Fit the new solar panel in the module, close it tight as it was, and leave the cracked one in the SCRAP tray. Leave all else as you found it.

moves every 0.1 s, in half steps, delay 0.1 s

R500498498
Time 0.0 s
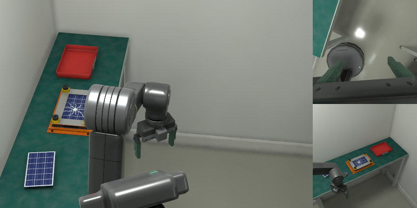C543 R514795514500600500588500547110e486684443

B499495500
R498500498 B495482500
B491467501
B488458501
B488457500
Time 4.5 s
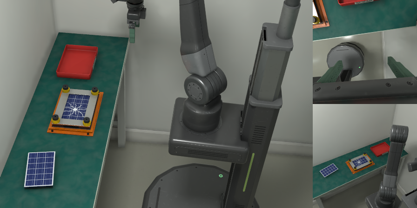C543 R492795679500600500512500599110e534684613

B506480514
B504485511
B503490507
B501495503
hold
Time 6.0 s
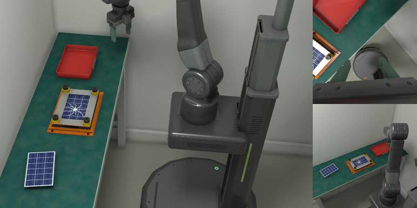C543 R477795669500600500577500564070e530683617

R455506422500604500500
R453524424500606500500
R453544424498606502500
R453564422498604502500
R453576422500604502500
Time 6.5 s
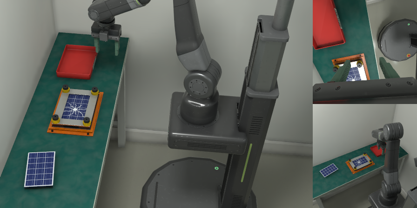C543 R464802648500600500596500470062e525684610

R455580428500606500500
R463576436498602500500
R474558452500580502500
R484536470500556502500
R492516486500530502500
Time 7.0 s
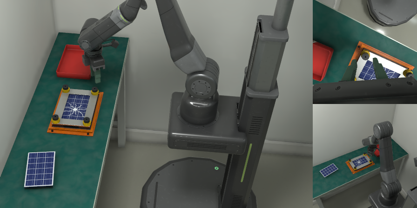C543 R454821632501600500540500408038e508691607

hold
hold
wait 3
R504498500
hold
hold
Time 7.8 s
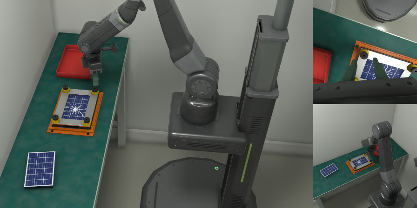C543 R454823631500600500532500405038e506692606

hold
R502508500
R502522500
R500540502
R500552502
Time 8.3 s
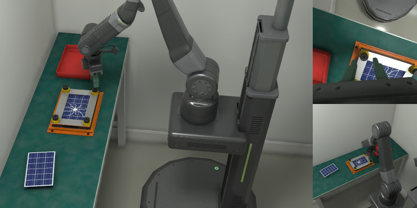C543 R454826631500600500532500405038e504693606

R502544502
R502528502
R502514502
R502506500
hold
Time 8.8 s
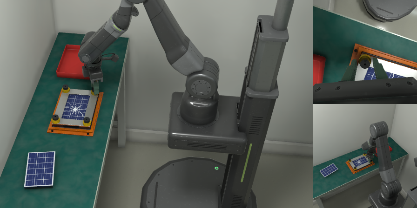C543 R454835632500600500532500405038e497698608

hold
R500498500500500500462
hold
R502500500
hold
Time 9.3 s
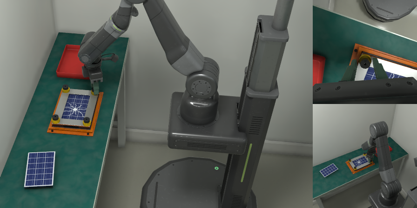C543 R453835632500600500532500405038e496698608

hold
hold
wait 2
R502498498500450502500
R502498498500400502500
R502498498500384500500
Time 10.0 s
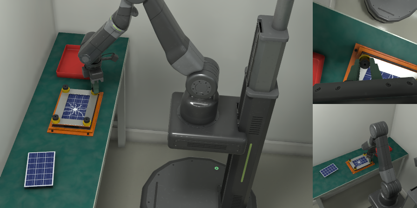C543 R454835632500600500545500411022e496698608

R502498500500382500500
R502498500500382500500
R502498500500382500500
R502498500500382500500
R502498500500382500500
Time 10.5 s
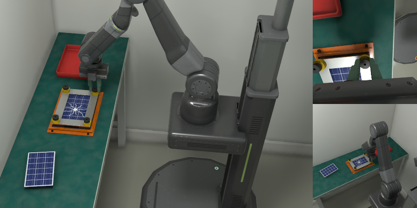C543 R454835632500600500600500501022e497698608

R502498500500382500500
R504498500500382500500
R504498500500382500500
R504498500500382500500
R504498500500382500500
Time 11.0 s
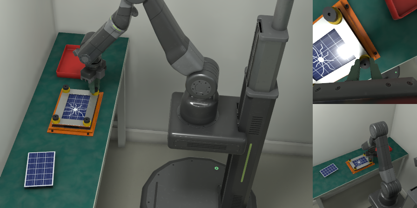C543 R453835631500600500542500591022e497698608

R504498500500382500500
R504498502500382500500
R504498502500382500500
R504498502500384500500
R504498500502384500500
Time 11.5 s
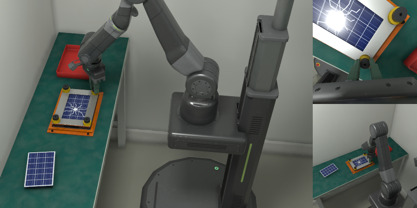C543 R453835631500600500437500578022e497698608

R504498502502382500500
R502498502500382500500
R502498502500382500500
R502498502500382500500
R502498502500382500500
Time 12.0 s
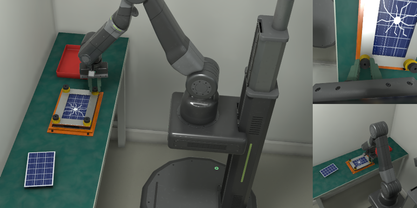C543 R454835631500600500402500478022e497698608

R500498502500390502512
R500498502500426502500
R500498500500468500500
R500498500500490500500
hold
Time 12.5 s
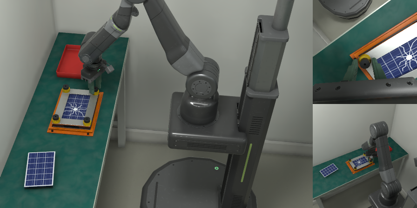C543 R454835631500600500447500415034e497698608

hold
hold
hold
R502498500500550502500
R502498500500600502500
R502498500500618500500
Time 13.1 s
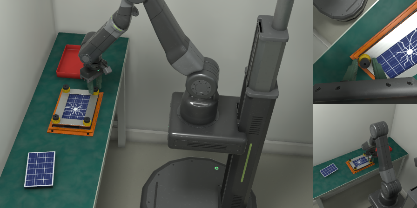C543 R454835632499600500428500431034e497698608

R502500500500618500500
R502500500500618500500
R502498498500618500500
R502498498500618500500
R502498500500618500500
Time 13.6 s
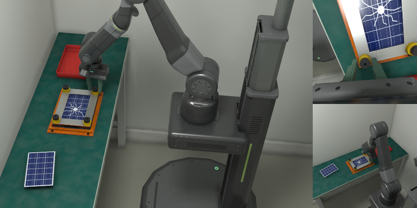C543 R454835631500600500406500535034e497698608

R502498500500620500500
R502498500500620500500
R502500500500618500500
R502500500500618500500
R502498500500618500500
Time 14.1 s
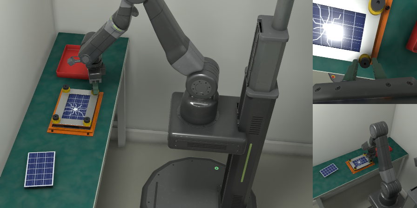C543 R454835632501600500492500600034e497698608

R502498498500618500500
R500498498500618502500
R502500500500618502500
R502500500498618500500
R502498500498618500500
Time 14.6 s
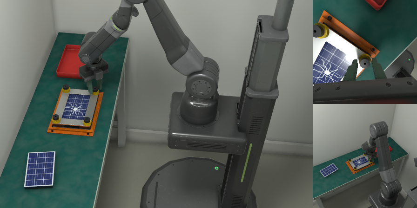C543 R454835632500600500586500551034e497698608

R502498500500618500500
R502498498500618500500
R502498498500618500500
R502498500500618500500
R502500500500618500500
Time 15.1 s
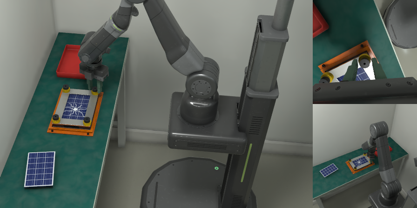C543 R454835631500600499583500444034e497698608

R502500500500612500483
R502498500500580500500
R502498500502544500500
R502498498502518500500
hold
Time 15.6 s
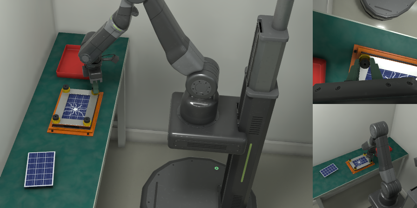C543 R454835632500600500524500403023e497698608

hold
R502498500500500500500
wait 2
R502498498500450500500
R502498498500400500500
R502498498500384500500
R502498498500382500500
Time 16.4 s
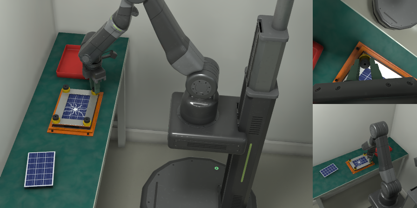C543 R454835632500600500565500424023e497698608

R502498498500382500500
R502498498500382500500
R502498498500382500500
R502498498500382500500
R502498498500382500500
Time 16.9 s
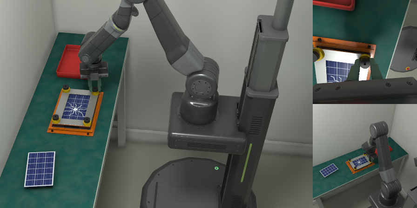C543 R453835632500600500597500526023e497698608

R504498498500380500500
R504498500500380500500
R504498500500382498500
R504498500500382498500
R504498500500382500500
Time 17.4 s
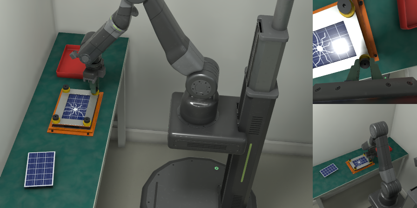C543 R453835631500600500518500598023e497698608

R504498500500382500500
R504498500500382500500
R504498500502382500500
R504498500502382500500
R504498500502382500500
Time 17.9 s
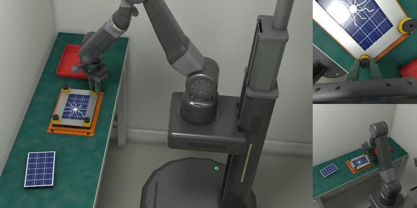C543 R453835631500600500419500559023e497698608

R502498500500380500500
R502498500500380500500
R502498502500382500500
R502498502500382500500
R502498500500388500511
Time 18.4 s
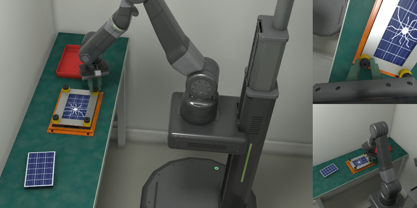C543 R454835631500600500412500452023e497698608

R502498500502420500500
R502498500500456500500
R502498500500482500500
hold
hold
